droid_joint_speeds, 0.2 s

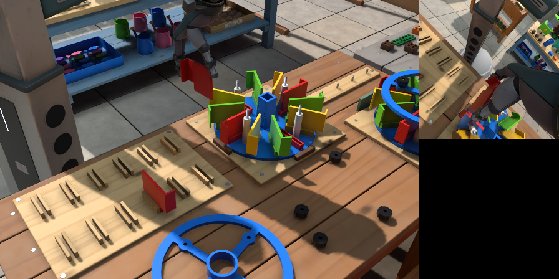R joints 91 40 98 59 -167, 30 -477 189, -14 -34 -93, 20 91 -36, 87, tips 15 -4 125, 21 98 126, 4 97 126. Torso joints 724. Base. Camera -649 -944 680, 65 42 -64, 54 -84 0

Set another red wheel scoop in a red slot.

[0.01, 0.00, 0.00, 0.00, -0.01, 0.24, 0.000, 0.000, 0.000, 0.000, 0.000, 0.000, 0.000, 0.000, 0.000, 0.000, 0.280, 0.000, 0.02]
